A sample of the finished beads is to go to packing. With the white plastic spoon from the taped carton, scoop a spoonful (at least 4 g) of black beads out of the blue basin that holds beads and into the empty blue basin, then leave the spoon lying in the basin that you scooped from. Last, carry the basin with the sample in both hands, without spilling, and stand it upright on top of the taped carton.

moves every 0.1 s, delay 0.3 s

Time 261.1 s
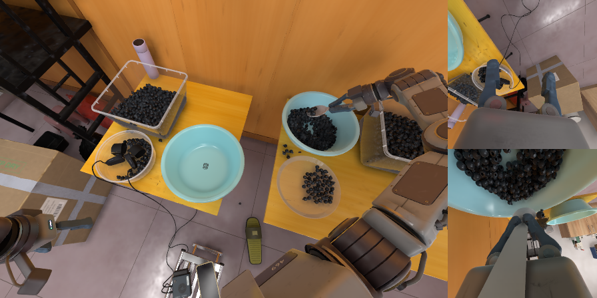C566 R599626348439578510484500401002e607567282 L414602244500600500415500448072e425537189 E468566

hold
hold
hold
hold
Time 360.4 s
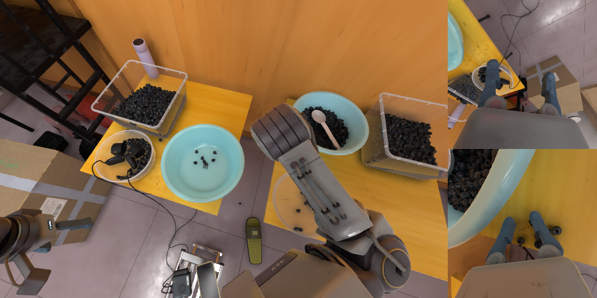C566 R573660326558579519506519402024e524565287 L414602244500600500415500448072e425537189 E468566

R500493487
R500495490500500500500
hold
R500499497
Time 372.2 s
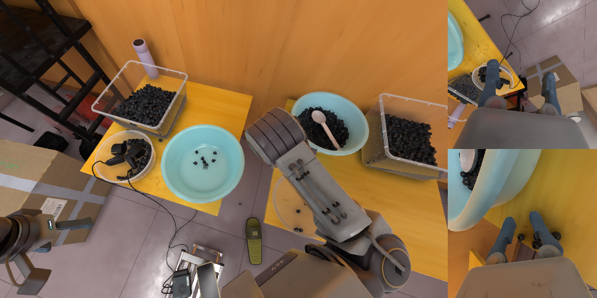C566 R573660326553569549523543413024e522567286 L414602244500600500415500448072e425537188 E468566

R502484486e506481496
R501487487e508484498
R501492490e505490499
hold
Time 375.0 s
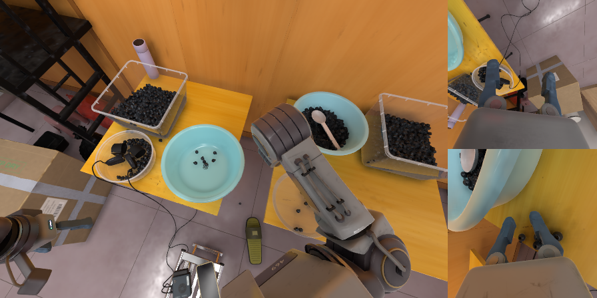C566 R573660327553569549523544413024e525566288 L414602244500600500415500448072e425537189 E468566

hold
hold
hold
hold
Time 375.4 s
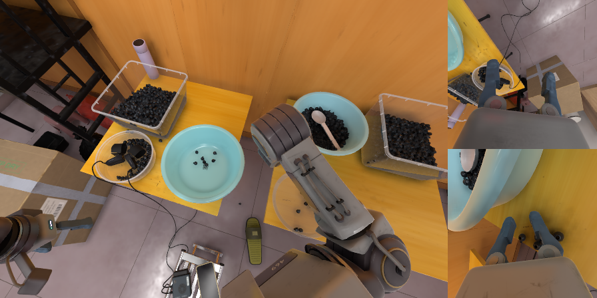C566 R573660327553569549523544413023e525566288 L414603244500600500415500448072e425537188 E468566

hold
hold
hold
hold
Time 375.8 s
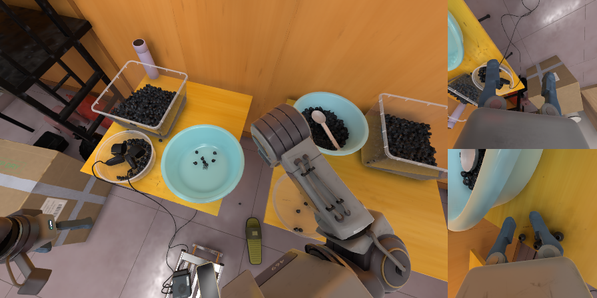C566 R573660327553569549523544413023e525566288 L414603244500600500415500448072e425537189 E468566

hold
hold
hold
hold
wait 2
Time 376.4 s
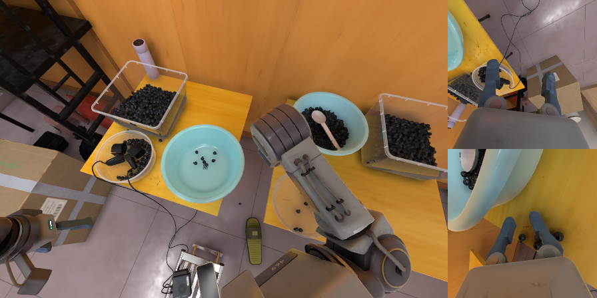C566 R573660327553569549523544413024e525566288 L414603244500600500415500448072e425537189 E468566

R501503497
R501503496
R502503495
R502503495
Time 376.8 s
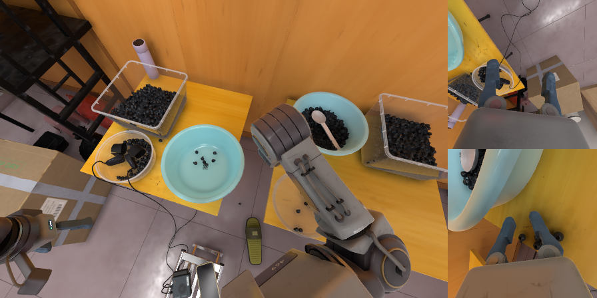C566 R573660327553569549523544413024e525566288 L414603244500600500415500448072e425537189 E468566

hold
hold
hold
hold
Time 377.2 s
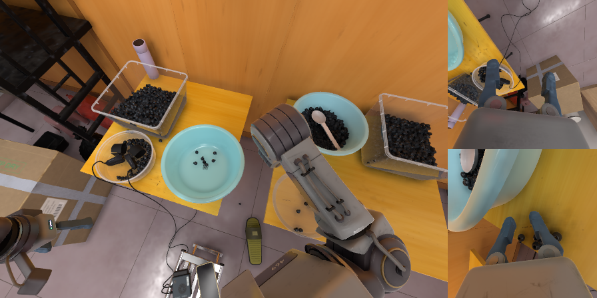C566 R573660327553569549523544413023e525566288 L414602244500600500415500448072e425537188 E468566

hold
hold
hold
hold
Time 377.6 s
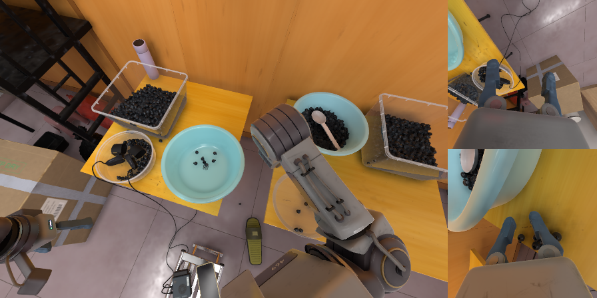C566 R573660327553569549523544413023e525567288 L414602244500600500415500448072e425537188 E468566

hold
hold
hold
R501503495
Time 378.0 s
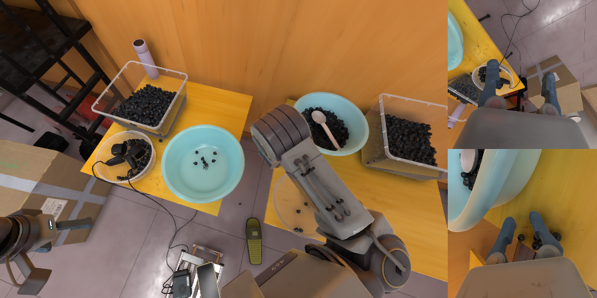C566 R573660327553569549523544413023e525567288 L414602244500600500415500448072e425537188 E468566

R502503494
hold
hold
hold
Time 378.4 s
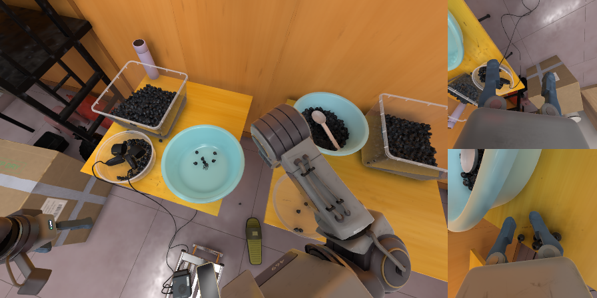C566 R573660326553569549523544413023e525567288 L414602244500600500415500448072e425537188 E468566

hold
hold
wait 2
R502503495
R502503494
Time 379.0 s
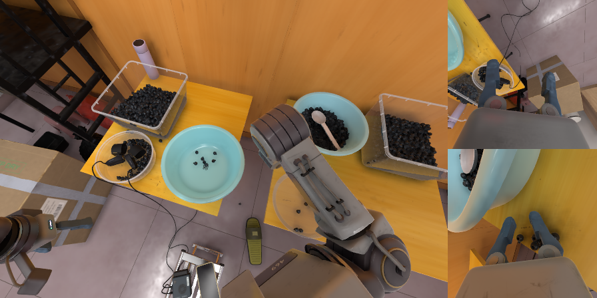C566 R573660326553569550523544413023e525567288 L414602244500600500415500448072e425537188 E468566

hold
hold
hold
hold
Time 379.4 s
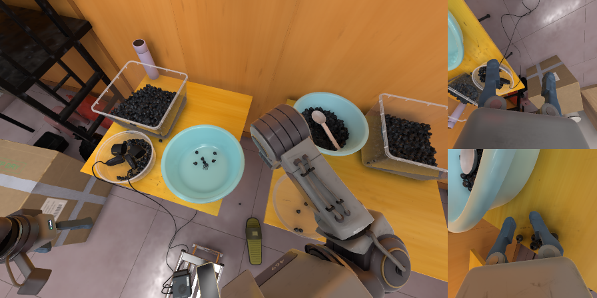C566 R573660325553569549523544413023e525566288 L414602244500600500415500448072e425537188 E468566

hold
hold
hold
R502503495
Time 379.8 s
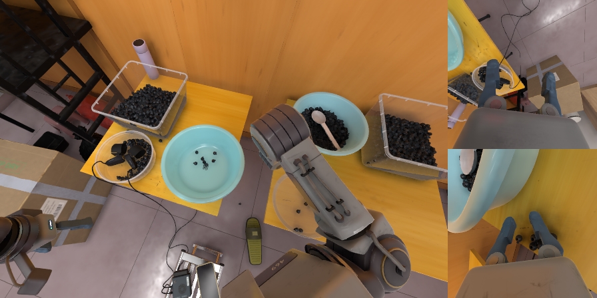C566 R574660325553569549523544413023e524566288 L414602244500600500415500448072e425537188 E468566

R502503494
hold
hold
hold
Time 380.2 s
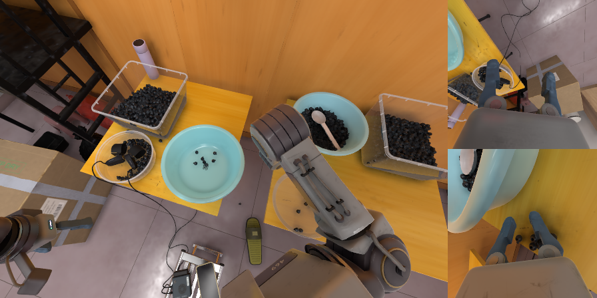C566 R574660325553569549523544413023e524566288 L414602244500600500415500448072e425537188 E468566

hold
hold
hold
hold
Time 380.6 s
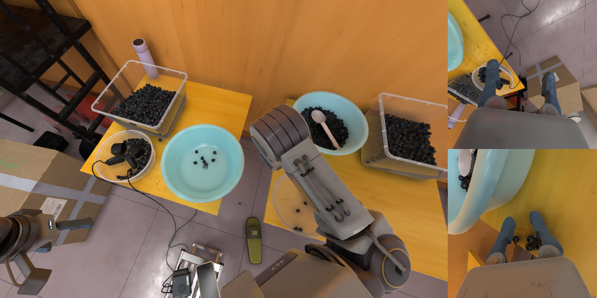C566 R574660324553569549523544413024e524567288 L414602244500600500415500448072e424537189 E468566

hold
hold
hold
hold
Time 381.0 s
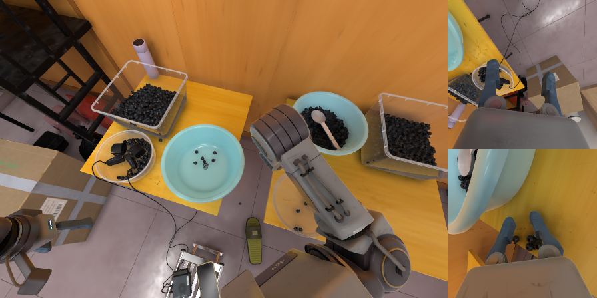C566 R574660324553569549523543413024e524567288 L414602244500600500415500448072e425537189 E468566

hold
hold
hold
hold
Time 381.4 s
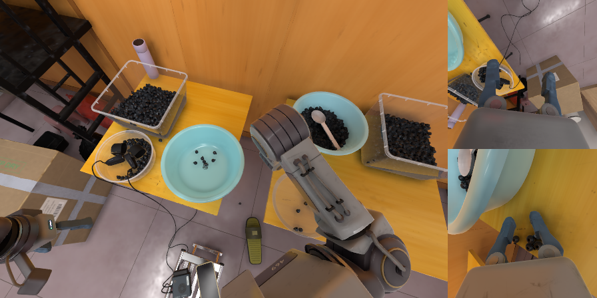C566 R574660324553569549523543413024e524567288 L414602244500600500415500448072e425537189 E468566

hold
hold
hold
hold
hold
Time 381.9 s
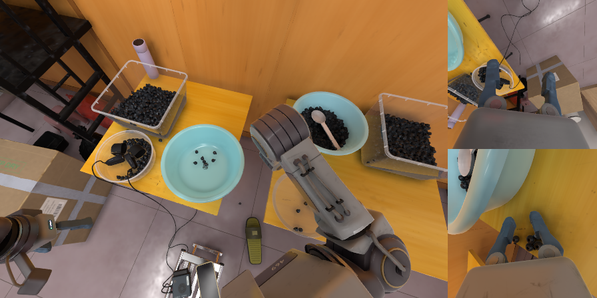C566 R574660324553569549523543413024e524567288 L414602244500600500415500448072e425537189 E468566

hold
hold
hold
hold
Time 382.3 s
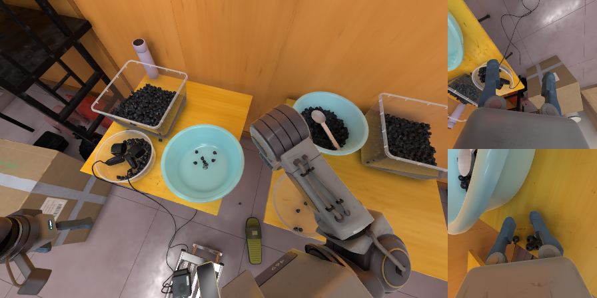C566 R574660324553569549523543413024e524567288 L414602244500600500415500448072e425537189 E468566

hold
hold
R500501500
R500501499
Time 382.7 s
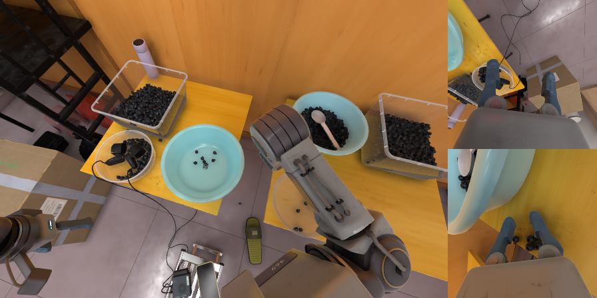C566 R574660324553569549523543413024e524567288 L414602244500600500415500448072e425537189 E468566

R500499499
R500498498
R500494498
R501491497
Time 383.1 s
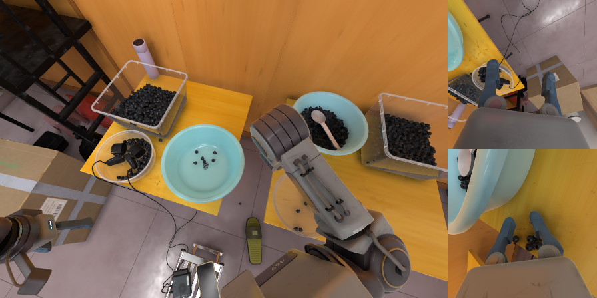C566 R574661324553569549523544413024e524567288 L414602244500600500415500448072e425537189 E468566

R502487493
R502484488
R502483480
R502484475
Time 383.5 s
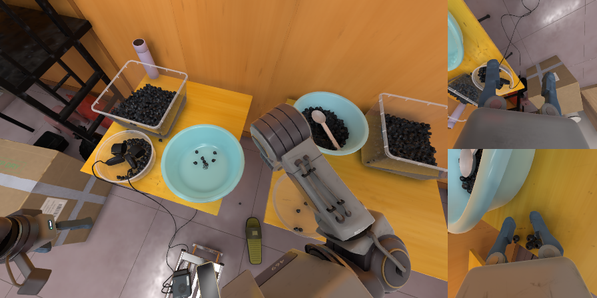C566 R574659323553569549523544413024e524564287 L414602244500600500415500448072e425537189 E468566

R501488475e498488491
R501491480e500490494
R500495488e503494498
Re502497500
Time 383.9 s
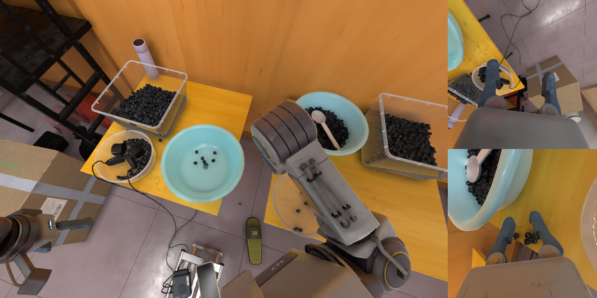C566 R575653317553569549523544413024e523559283 L414602244500600500415500448072e425537189 E468566

hold
R500500500
hold
hold
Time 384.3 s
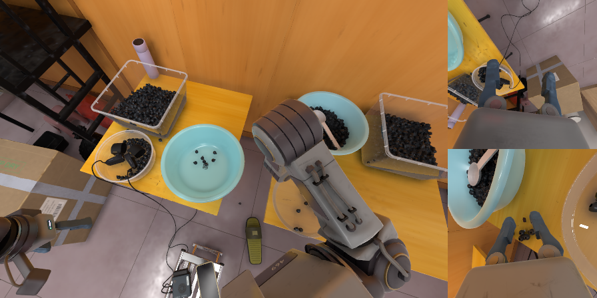C566 R581651312553569549522544413024e530557283 L420602245500600500414500448072e430537189 E468566

R500501495498501500500
R500502488497502501500
R500504478494504501500
R499506471492505501500
R499510469492506501500
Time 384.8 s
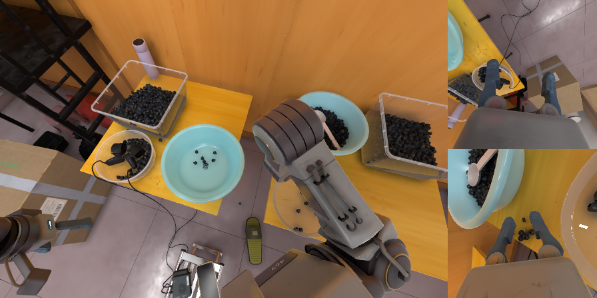C566 R575651311553570548522543412024e524557283 L414602244500600500415500448072e425537189 E468566

R499513472493505501500
R500516481
R501518489497502500500
R502516497
